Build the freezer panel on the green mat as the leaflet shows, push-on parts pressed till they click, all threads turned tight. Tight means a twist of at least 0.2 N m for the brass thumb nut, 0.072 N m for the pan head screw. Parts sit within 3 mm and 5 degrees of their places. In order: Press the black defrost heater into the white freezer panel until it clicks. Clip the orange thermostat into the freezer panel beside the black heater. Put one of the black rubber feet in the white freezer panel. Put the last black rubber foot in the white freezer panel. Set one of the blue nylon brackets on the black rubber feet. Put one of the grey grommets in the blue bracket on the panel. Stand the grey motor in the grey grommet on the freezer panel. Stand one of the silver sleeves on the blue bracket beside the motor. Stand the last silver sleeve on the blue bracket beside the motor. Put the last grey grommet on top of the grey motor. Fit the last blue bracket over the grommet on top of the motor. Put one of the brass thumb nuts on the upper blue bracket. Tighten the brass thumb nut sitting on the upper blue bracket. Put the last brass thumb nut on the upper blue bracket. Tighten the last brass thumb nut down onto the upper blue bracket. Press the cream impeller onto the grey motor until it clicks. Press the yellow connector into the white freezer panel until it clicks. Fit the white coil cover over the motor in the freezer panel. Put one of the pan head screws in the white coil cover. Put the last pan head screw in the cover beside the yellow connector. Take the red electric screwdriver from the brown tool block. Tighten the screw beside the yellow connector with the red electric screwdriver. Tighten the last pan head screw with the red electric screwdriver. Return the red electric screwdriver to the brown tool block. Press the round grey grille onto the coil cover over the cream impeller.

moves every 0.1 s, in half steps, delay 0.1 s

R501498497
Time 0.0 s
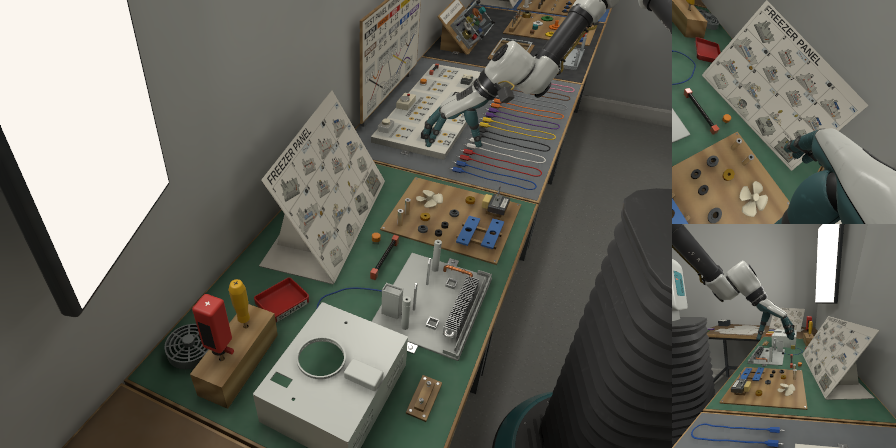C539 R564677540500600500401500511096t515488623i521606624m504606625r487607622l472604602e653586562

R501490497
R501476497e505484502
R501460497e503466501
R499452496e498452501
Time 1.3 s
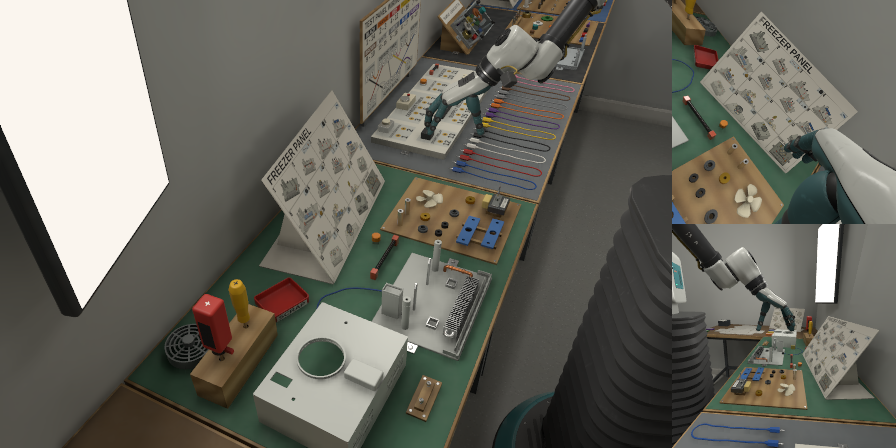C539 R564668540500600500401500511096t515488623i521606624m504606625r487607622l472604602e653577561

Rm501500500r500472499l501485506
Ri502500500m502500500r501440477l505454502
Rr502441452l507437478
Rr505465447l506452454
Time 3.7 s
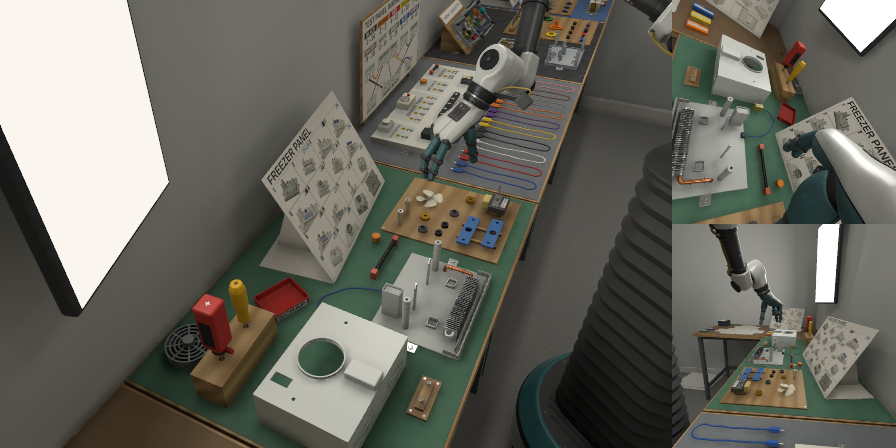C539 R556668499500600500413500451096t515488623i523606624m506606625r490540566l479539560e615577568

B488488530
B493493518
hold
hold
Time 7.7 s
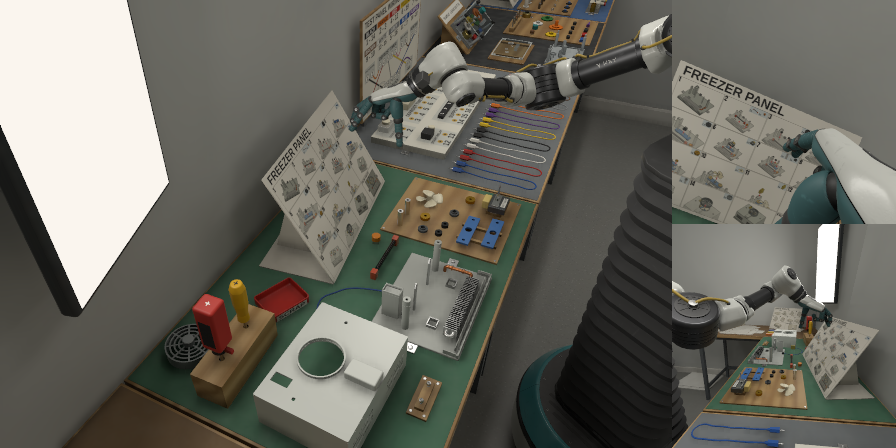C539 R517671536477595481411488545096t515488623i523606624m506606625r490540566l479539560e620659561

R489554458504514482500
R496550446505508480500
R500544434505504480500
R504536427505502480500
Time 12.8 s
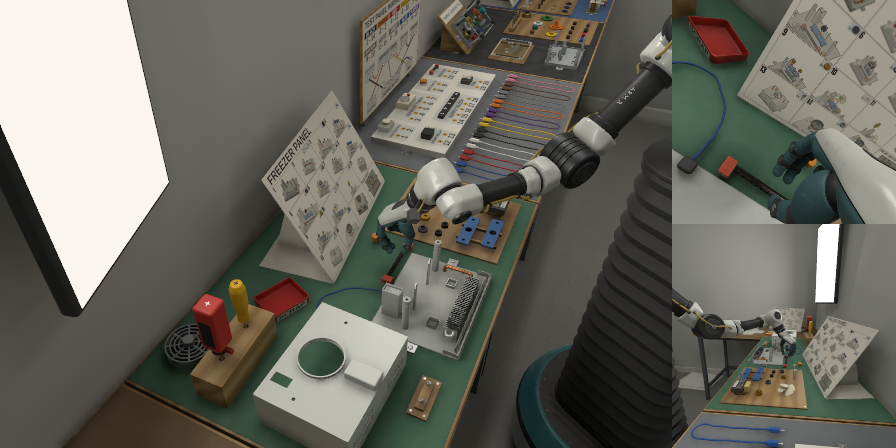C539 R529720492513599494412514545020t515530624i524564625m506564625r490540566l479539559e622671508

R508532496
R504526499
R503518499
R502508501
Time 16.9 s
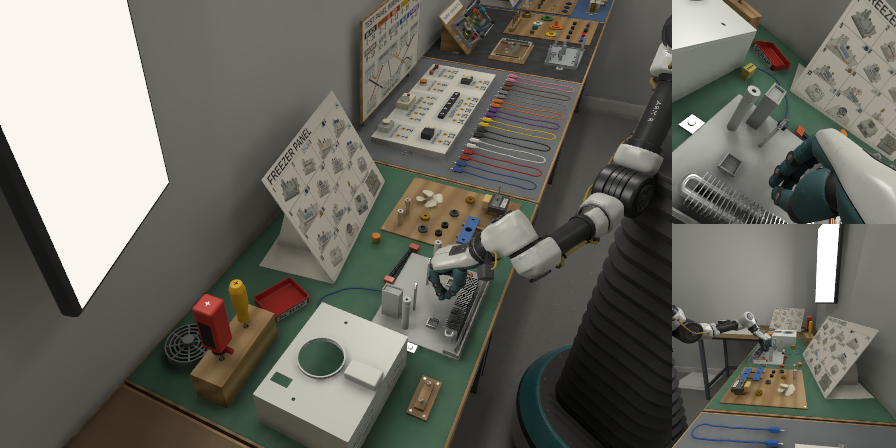C539 R551721459499600497410500544000t515540624i524550625m506550625r490541560l478540555e645677488

hold
R502478501502488501500t501502500i500499500m500500499r500500501
R503462503502476501500t500497500i500505500m500506500r500500502l500500502
R507456511501460503500t500491501i501513501m500512501r500499505l500499504
R512466519501448503500t500489501i501513500m500513501r500499505
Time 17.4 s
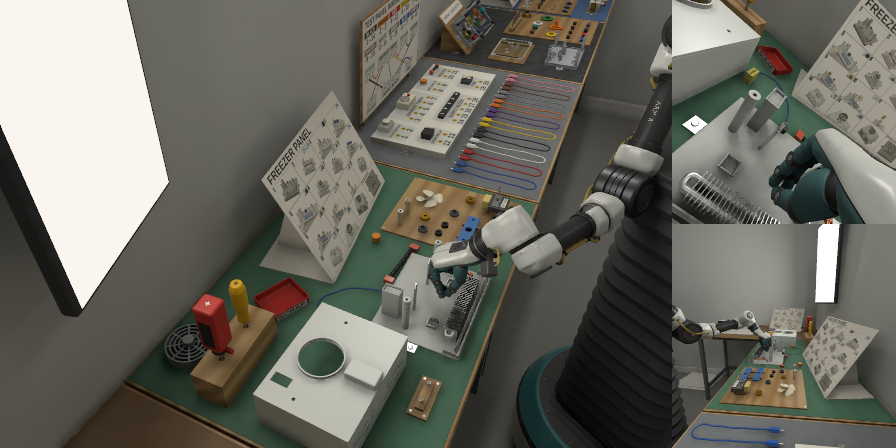C539 R551717459499600498407499536000t515539624i524552625m506553624r490541562l478540556e646678489

R519472530501440503500i500510500r500499503l501499503
R526474535501438503500t500496500r500500502
R535478533501438504500
R542482525501438504500
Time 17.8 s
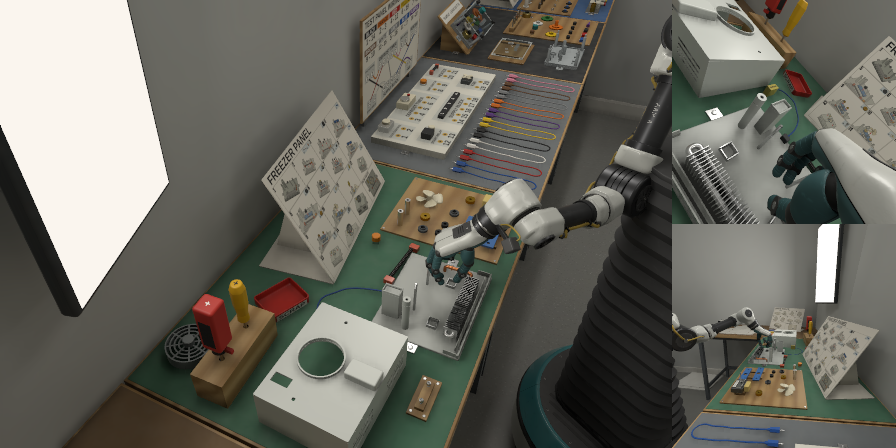C539 R554712464498600498400497498019t515530625i524564625m506564625r490540566l479539559e652684500

R546484520501438504500
R547486517499438502500
R543488517499438502500
R535490516499438502500
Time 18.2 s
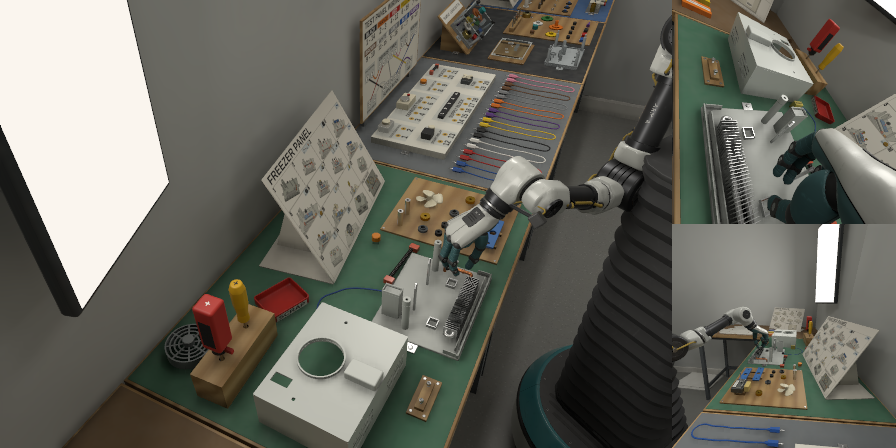C539 R563709468496600496409495458020t515530624i524564625m506564625r490540566l479539560e655688512

R525494513499438502500
R516496508497442501500
R509496503498460499500
hold
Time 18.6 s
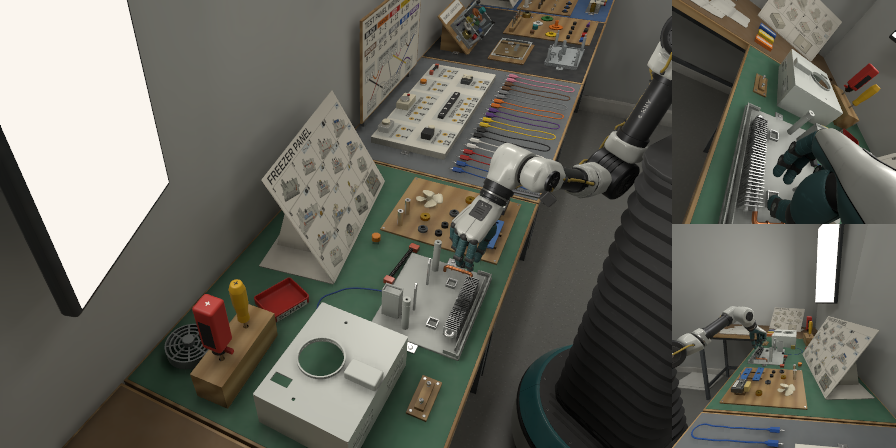C539 R567709471496600494432493427020t515530624i524564625m506564625r490540566l479539560e651688524

hold
hold
hold
hold
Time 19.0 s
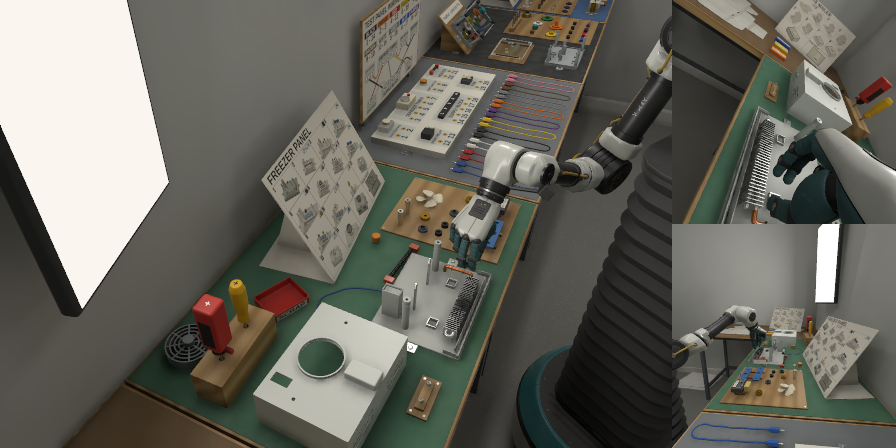C539 R567708471497600494435493424020t515530624i524564625m506564625r490540566l479539560e651688525

hold
R500500500
hold
R501500498
R501498498
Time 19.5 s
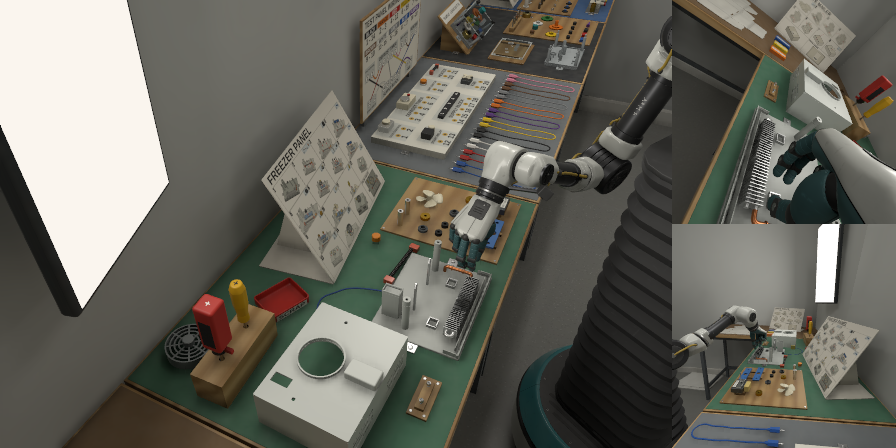C539 R567709471497600494435493424020t515530624i524564625m506564625r490540566l479539560e650688525

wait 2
B503499503
B510496511
B520493523
B531489535
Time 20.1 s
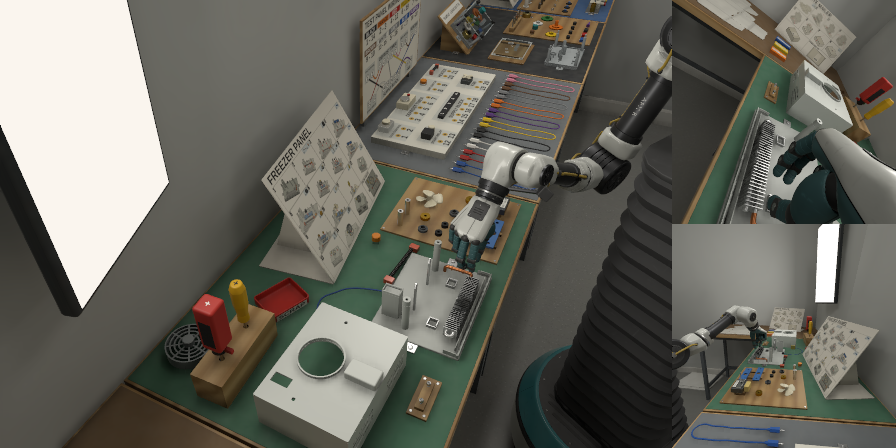C539 R566708468496600494437493423020t515530624i524564625m506564625r490540566l479539560e645688523

B539487544
B544485549
B545485551
B544485549
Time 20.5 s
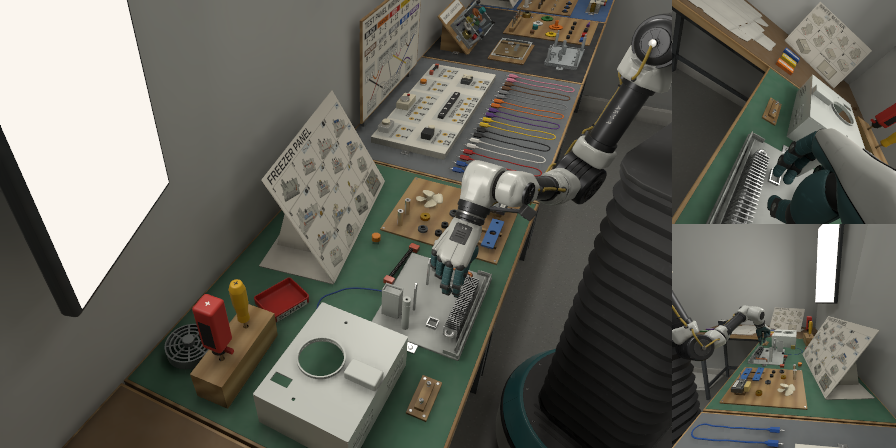C539 R551709446498600493447493416020t515530624i524564625m506564625r490540566l479539560e624688510

B538487542
B530490534
B520493523
hold
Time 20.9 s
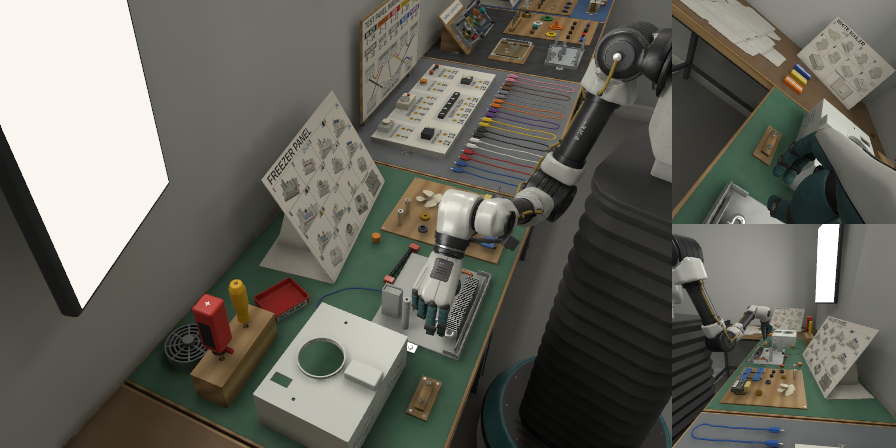C539 R542709425499600493457494410020t515530624i524564625m506564625r490540566l479539560e610688498

hold
hold
hold
hold
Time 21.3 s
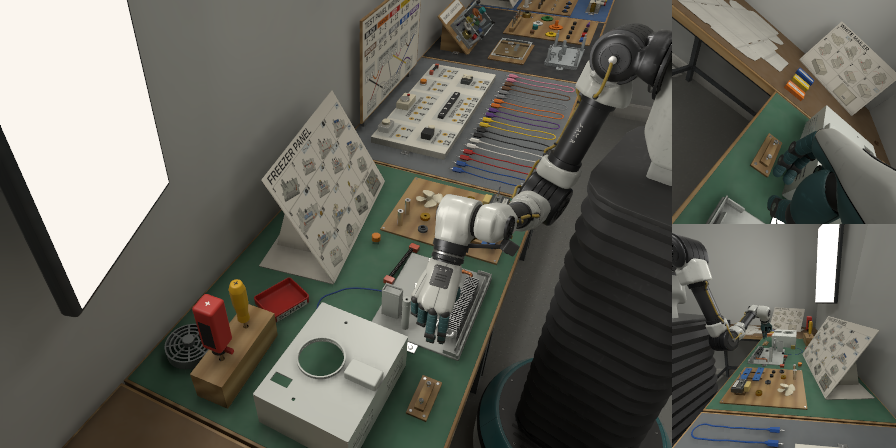C539 R543708424498600493457493410020t515530624i524564625m506564625r490540566l479539560e609688498

hold
hold
hold
hold
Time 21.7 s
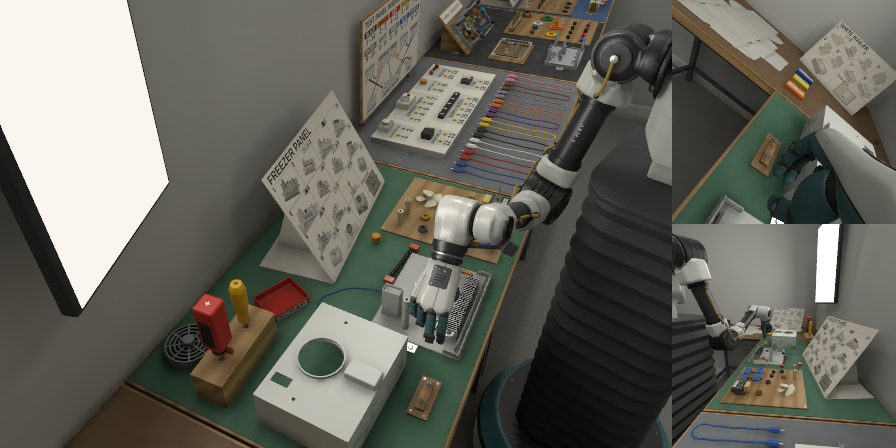C539 R542709424499600493457493410020t515530624i524564625m506564625r490540566l479539560e608688498

hold
R486478510499482502500
R465462522499462502500
R438456540499448502500
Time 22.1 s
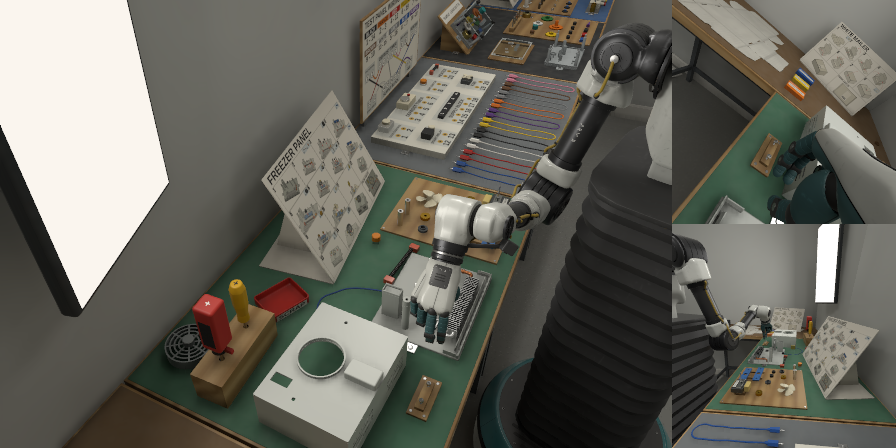C539 R541707425498600493463493407020t515530624i524564625m506564625r490540566l479539560e602686502

R422466553497444501500
R411474565497442501500
R410478574497440501500
R420480584497440501500
